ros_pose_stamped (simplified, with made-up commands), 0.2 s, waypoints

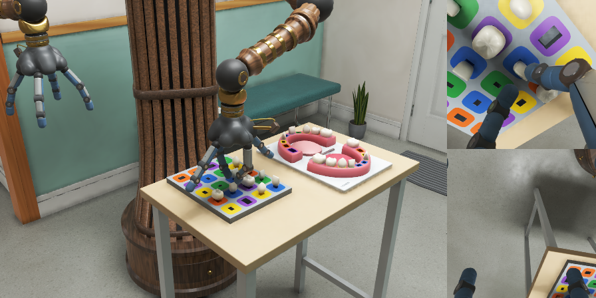R 556 -378 231, 0 0 -100, 0 100 0, 195, tips 0 -110 179, 109 0 179, 0 109 179, -109 0 179. L 758 120 75, 0 0 -100, 84 54 0, 18, tips 0 19 179, 143 0 160, 0 -19 179, -146 0 158. Base. Camera 1859 -44 689, -89 11 -43, 13 99 -2
right_pose: {position: {x: 0.5563, y: -0.3779, z: 0.2312}, orientation: {x: 0.000, y: -1.000, z: -0.001, w: 0.001}}
right_gripper: {position: 0.1954}
right_thumb: {thumb_x: 0.0000, thumb_y: -0.1096, thumb_z: 0.1789}
right_index: {index_x: 0.1094, index_y: 0.0000, index_z: 0.1790}
right_middle: {middle_x: 0.0000, middle_y: 0.1094, middle_z: 0.1790}
right_ring: {ring_x: -0.1094, ring_y: 0.0000, ring_z: 0.1790}
left_pose: {position: {x: 0.7580, y: 0.1200, z: 0.0751}, orientation: {x: -0.480, y: -0.877, z: -0.001, w: 0.000}}
left_gripper: {position: 0.0182}
left_thumb: {thumb_x: 0.0000, thumb_y: 0.0188, thumb_z: 0.1793}
left_index: {index_x: 0.1434, index_y: 0.0000, index_z: 0.1600}
left_middle: {middle_x: -0.0002, middle_y: -0.0191, middle_z: 0.1791}
left_ring: {ring_x: -0.1457, ring_y: 0.0000, ring_z: 0.1579}
base: {forward: 0.0000, left: 0.0000, turn_left: 0.000}

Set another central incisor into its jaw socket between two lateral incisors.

right_pose: {position: {x: 0.5565, y: -0.3779, z: 0.2311}, orientation: {x: 0.000, y: -1.000, z: 0.000, w: 0.001}}
left_pose: {position: {x: 0.7582, y: 0.1194, z: 0.0543}, orientation: {x: -0.480, y: -0.877, z: 0.000, w: 0.000}}
left_gripper: {position: 0.0180}
left_index: {index_x: 0.1469, index_y: 0.0000, index_z: 0.1565}
left_middle: {middle_x: 0.0004, middle_y: -0.0184, middle_z: 0.1783}
left_ring: {ring_x: -0.1458, ring_y: 0.0000, ring_z: 0.1578}
base: {forward: 0.0001, left: 0.0000, turn_left: 0.000}
